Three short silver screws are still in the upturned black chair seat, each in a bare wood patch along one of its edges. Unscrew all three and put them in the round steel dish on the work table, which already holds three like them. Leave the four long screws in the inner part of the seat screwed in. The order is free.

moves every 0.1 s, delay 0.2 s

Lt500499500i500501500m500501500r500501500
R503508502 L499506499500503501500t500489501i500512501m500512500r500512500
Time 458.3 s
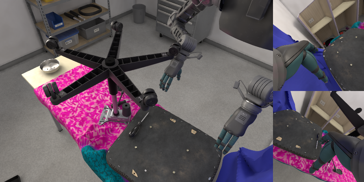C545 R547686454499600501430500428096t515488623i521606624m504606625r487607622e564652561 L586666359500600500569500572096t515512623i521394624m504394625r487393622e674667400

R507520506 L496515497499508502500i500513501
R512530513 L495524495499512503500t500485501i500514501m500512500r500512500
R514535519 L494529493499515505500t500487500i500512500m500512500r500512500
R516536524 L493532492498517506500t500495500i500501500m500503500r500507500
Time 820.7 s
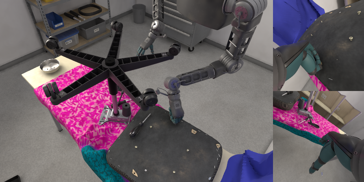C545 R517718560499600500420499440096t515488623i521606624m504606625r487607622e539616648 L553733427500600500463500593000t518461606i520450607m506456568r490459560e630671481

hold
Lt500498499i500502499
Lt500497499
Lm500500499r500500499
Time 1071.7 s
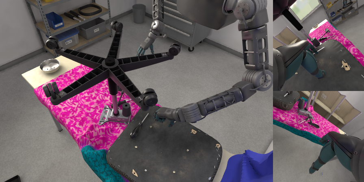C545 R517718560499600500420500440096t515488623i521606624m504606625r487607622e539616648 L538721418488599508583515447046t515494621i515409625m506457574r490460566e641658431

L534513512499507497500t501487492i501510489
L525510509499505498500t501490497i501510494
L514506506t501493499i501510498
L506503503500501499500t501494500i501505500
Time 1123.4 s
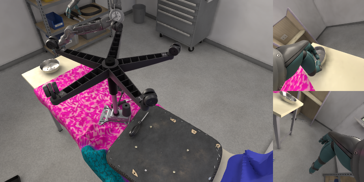C545 R350718723499600500420499440096t515488623i521606624m504606625r487607622e372616811 L349731579492600498596509527000t517465606i519447608m506456565r490457557e463661596

L490505493
hold
hold
hold
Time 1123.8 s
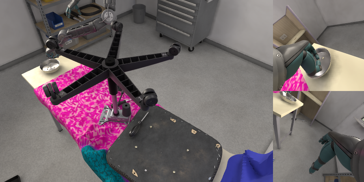C545 R350718723499600500420499440096t515488623i521606624m504606625r487607622e372616811 L340735573491600498596509527000t517465606i519447608m506456565r490457557e452661594

hold
L492511489
L484523480
L483530481
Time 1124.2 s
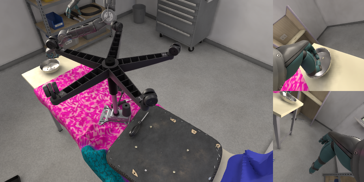C545 R350718723499600500420499440096t515488623i521606624m504606625r487607622e372616811 L340735573491600498596509527000t517465606i519447608m506456565r490457557e452661594

L489533487
L496523494
L499507498499499500500
hold
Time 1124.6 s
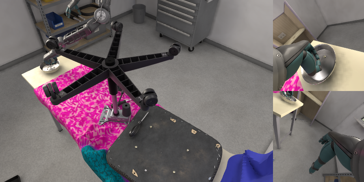C545 R350718723499600500420499440096t515488623i521606624m504606625r487607622e372616811 L334748567492600498596509527000t517465606i519447608m506456565r490457557e438659594

Lt501498499
hold
L500502499
L500503499
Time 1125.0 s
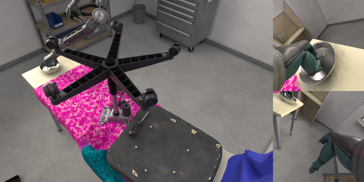C545 R350718723499600500420500440096t515488623i521606624m504606625r487607622e372616811 L334749566492600497596509528000t517465606i519447608m506456565r490457557e437659595

L500503500
L500503500
L500504500
L500504500
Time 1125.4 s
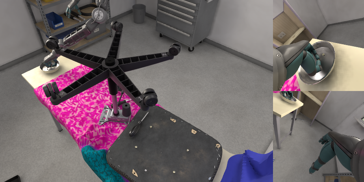C545 R350718723499600500420499440096t515488623i521606624m504606625r487607622e372616811 L334750566492600497596509528000t517465606i519447608m506456565r490457557e436659595

L500499500
L501499501
hold
Lt500497499i500502500
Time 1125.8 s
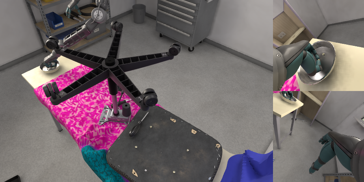C545 R350718723499600500420499440096t515488623i521606624m504606625r487607622e372616811 L334751566492600497596509528000t517465606i519447607m506456565r490457557e435659595

hold
Lt500497499
L500500500t500498500i500501500
Lt501500500i500500499
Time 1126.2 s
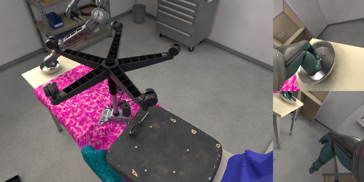C545 R350718723499600500420499440096t515488623i521606624m504606625r487607622e372616811 L334751566492600497596509528000t517464606i520450606m506456565r490457557e436659595

Lt500503500i500498499
Lt500505500i499495500
L500499501t500505501i499489501m500499503r500502504
Lt500502501i499490502m500499504r500501505
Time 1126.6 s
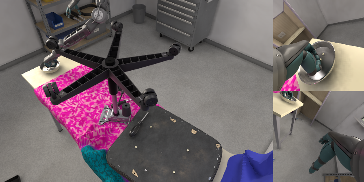C545 R350718723499600500420500440096t515488623i521606624m504606625r487607622e372616811 L334751566492600497596509528000t518464606i520450606m506456565r490457557e436659595

L500500500m500499505r500501505
Li499497501m500501506r500501505
Lm500502505r500501504
Lr500501503
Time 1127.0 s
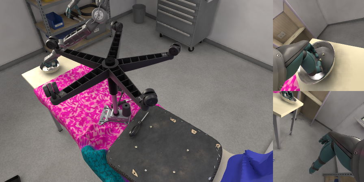C545 R350718723499600500420500440096t515488623i521606624m504606625r487607622e372616811 L334751566492600497596509528006t517468607i519439607m506455568r490458561e436659595

Lt500501500
Lm500500501r500500501
L500493500t500504500i500497500
L500479500500501500500
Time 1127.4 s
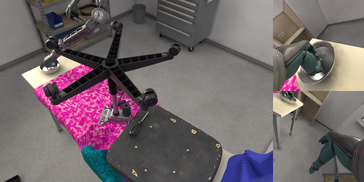C545 R350718723499600500420500440096t515488623i521606624m504606625r487607622e372616811 L334751566492600497596509528005t517468607i518438608m506457573r490460565e436659595

L505467503
L513460509
L524463516
L533471522501500500500
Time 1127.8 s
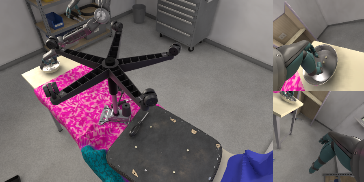C545 R350718723499600500420499440096t515488623i521606624m504606625r487607622e372616811 L335742566491600497596509527010t517471607i518435608m506457574r490460566e441659593

L539479525
L541483527
L542486527
L544489526
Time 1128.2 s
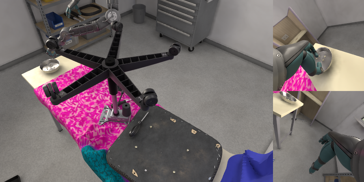C545 R350718723499600500420500440096t515488623i521606624m504606625r487607622e372616811 L348729574491600497596509527011t517472607i518435608m506457574r490460566e461660593

L545491524
L546493523
L546494523500501499500
L546495523
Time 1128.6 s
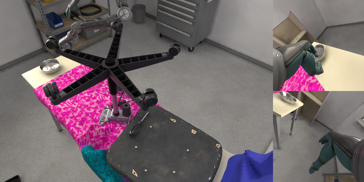C545 R350718723499600500420500440096t515488623i521606624m504606625r487607622e372616811 L366723586491600497596509528011t517472607i518435608m506457574r490460566e482657597

L546495523
L546495523
L546495523501500500500
L546495523
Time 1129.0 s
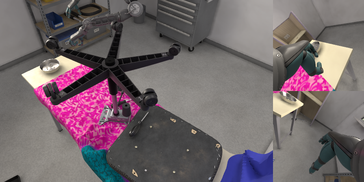C545 R350718723499600500420500440096t515488623i521606624m504606625r487607622e372616811 L386720595492600497596509527011t517472607i518435608m506457574r490460566e500649602

L542496521
L533497517
L521498511
L509499504
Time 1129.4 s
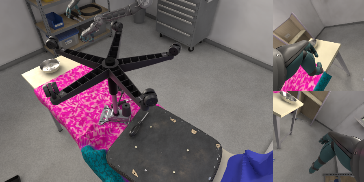C545 R350718723499600500420500440096t515488623i521606624m504606625r487607622e372616811 L405718605492600498596509527011t517472607i518435608m506457574r490460566e516637609

hold
hold
hold
B499501500
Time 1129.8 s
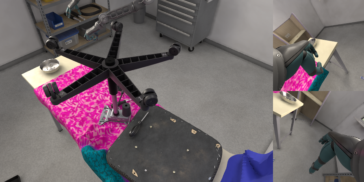C545 R350718723499600500420500440096t515488623i521606624m504606625r487607622e372616811 L411717608492600498596509527011t517472607i518435608m506457574r490460566e520633613

B499504500
B499509500
B498514500
B497520500
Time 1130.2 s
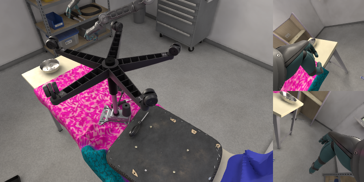C545 R351718723499600500420500440096t515488623i521606624m504606625r487607622e372616811 L411717608492600498596508527011t517472607i518435608m506457574r490460566e520633612

B496525500
B495530500
B494534501
B493538501
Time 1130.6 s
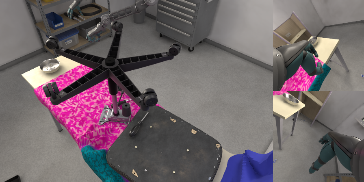C545 R355718718499600500420500440096t515488623i521606624m504606625r487607622e378616805 L416717603492600498596508527011t517472607i518435608m506457574r490460566e526633606

B493543500
B493547500
B492551500
B491555500
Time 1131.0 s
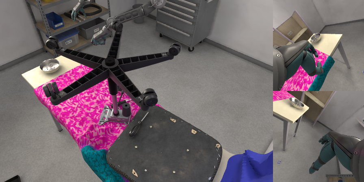C545 R368718706499600500420500440096t515488623i521606624m504606625r487607622e390616794 L429717591492600498596508527011t517472607i518435608m506457574r490460566e538633595

B491558501
B490561501
B489564500
L501500501 B490567500
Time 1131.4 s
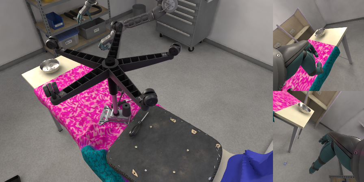C545 R385718689499600500420500440096t515488623i521606624m504606625r487607622e406616777 L446717574492600498596508527011t517472607i518435608m506457574r490460566e555633579

B490569501
B488571501
B488572500
B489573500
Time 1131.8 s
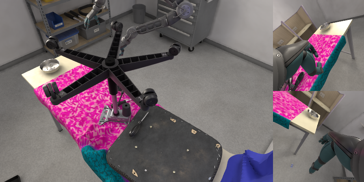C545 R405718668499600500420499440096t515488623i521606624m504606625r487607622e427616757 L466717554492600498596509527011t517472607i518435608m506457574r490460566e575633559

B489574501
B488575501
B488575501
B488574500
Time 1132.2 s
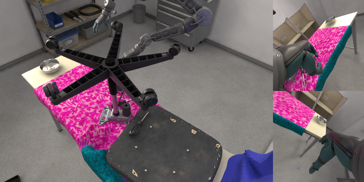C545 R428718646499600500420499440096t515488623i521606624m504606625r487607622e449616734 L489717532492600498596509527011t517472607i518435608m506457574r490460566e598633537

B488574500
B489573500
B489572501
B489570501
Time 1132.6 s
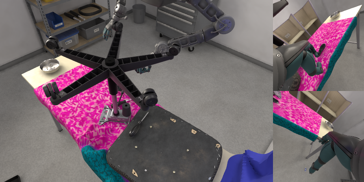C545 R451718624499600500420500440096t515488623i521606624m504606625r487607622e473616712 L513717509492600498596508528011t517472607i518435608m506457574r490460566e622633514

B490567501
B490565500
B490563500
B491560500
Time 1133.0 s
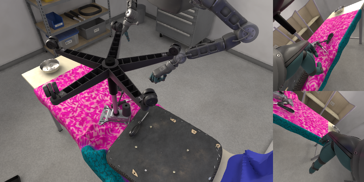C545 R473718602499600500420500440096t515488623i521606624m504606625r487607622e494616690 L535717488492600498596508528011t517472607i518435608m506457574r490460566e644633493

B491556501
B492553501
B493549500
B493545500
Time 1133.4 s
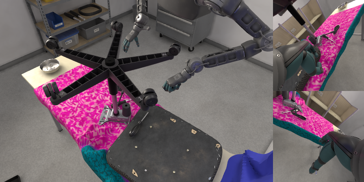C545 R492718583499600500420499440096t515488623i521606624m504606625r487607622e513616672 L554717469492600498596509528011t517472607i518435608m506457574r490460566e663633475

B494541500
B495537500
B495532500
B495527501
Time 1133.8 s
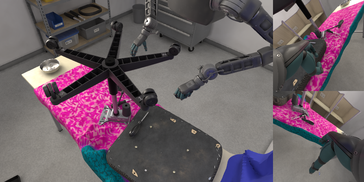C545 R507718570499600500420500439096t515488623i521606624m504606625r487607622e527616658 L568717455492600498596508528011t517472607i518435608m506457574r490460566e677633461

B496522501
B498517500
B499512500
B499507500
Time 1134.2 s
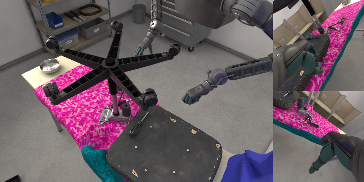C545 R516719561499600500421500439096t515488623i521606624m504606625r487607622e536616649 L578717447492600498596508528011t517472607i518435608m506457574r490460566e686633453

hold
hold
hold
hold
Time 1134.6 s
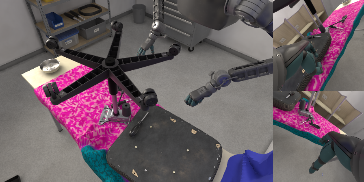C545 R518719558499600500420500439096t515488623i521606624m504606625r487607622e538616647 L580717444492600498596508528011t517472607i518435608m506457574r490460566e689633450

hold
L502501495500495500500
L504502489500489500500
L505503485500486500500
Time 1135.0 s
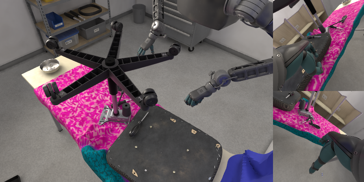C545 R518718559499600500420500439096t515488623i521606624m504606625r487607622e538616647 L580717444492600498596508528011t517472607i518435608m506457574r490460566e688633450

L506503483500484500500
L506503481500482500500
L507504482500482500500
L506504481500483500500
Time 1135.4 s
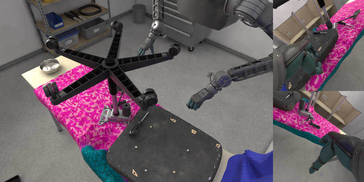C545 R518718558499600500420499439096t515488623i521606624m504606625r487607622e538616647 L582718438492600496588508546011t517472607i518435608m506457574r490460566e689636461

L506503481500483500500
L506503481499482500500
L506503481499482500500
L506503482500482500500
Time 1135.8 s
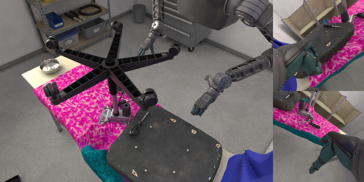C545 R518718558499600500420499439096t515488623i521606624m504606625r487607622e538616647 L585720430494600495573508567011t517472607i518435608m506457574r490460566e686641474

L506503481500482500500
L506503481500483500500e482513517
L506503481500483500500e485512508
L506503480500482499500e487512501
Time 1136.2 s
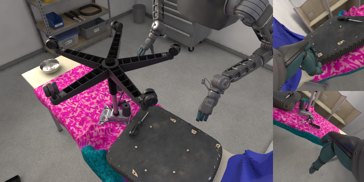C545 R518718558499600500420499439096t515488623i521606624m504606625r487607622e538616647 L588721422495600493553508585011t517472607i518435608m506457574r490460566e679647486

L507503480500482499500e488511496
L506503481499483500500e490510493
L507504481499483500500e490510491
L507503481500482500500e488511490
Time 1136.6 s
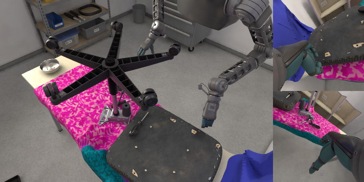C545 R518718559499600500420499439096t515488623i521606624m504606625r487607622e538616647 L591722413497600492529508595011t517472607i518435608m506457574r490460566e673652487

L506503481500482499500e485512494
L506503481500483499500e484512492
L506503481500483500500e486511489
L507503480500482500500e485511489
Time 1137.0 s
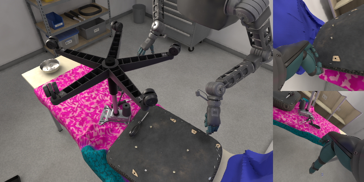C545 R518718558499600500420499439096t515488623i521606624m504606625r487607622e538616647 L594724405500600491503509600011t517472607i518435608m506457574r490460566e668656484

L507503480500482500500e484511487
L506503481500483500500e485510484
L506502481500483499500e484510486
L505502484500486499500e485508489
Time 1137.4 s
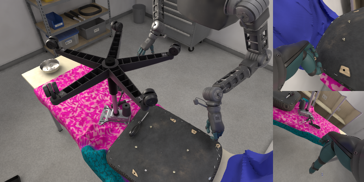C545 R518718558499600500420499439096t515488623i521606624m504606625r487607622e538616647 L597725398501600492480508598011t517472607i518435608m506457574r490460566e662661479

L503502489500490500500e491504490
L503501495500495500500
L501500498
hold
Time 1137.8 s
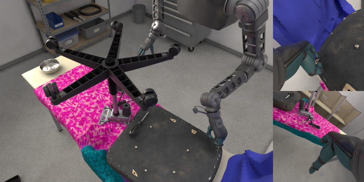C545 R517718559499600500420499439096t515488623i521606624m504606625r487607622e538616647 L599726390504600492458509590011t517472607i518435608m506457574r490460566e657664473

hold
hold
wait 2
L511513493
L520523487
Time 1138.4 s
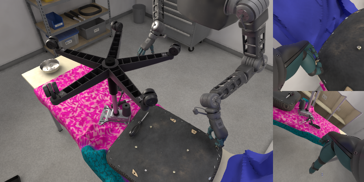C545 R518718559499600500420500439096t515488623i521606624m504606625r487607622e538616647 L600727390504600492457509590011t517472607i518435608m506457574r490460566e656664473

L517517489
L506505496
hold
hold
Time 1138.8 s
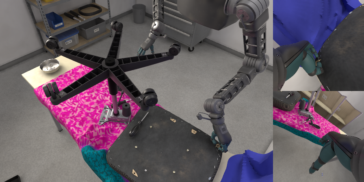C545 R518718559499600500420500439096t515488623i521606624m504606625r487607622e538616647 L605732387504600492457509590011t517472607i518435608m506457574r490460566e658664472

L500500500
L500501500
L500502500
hold
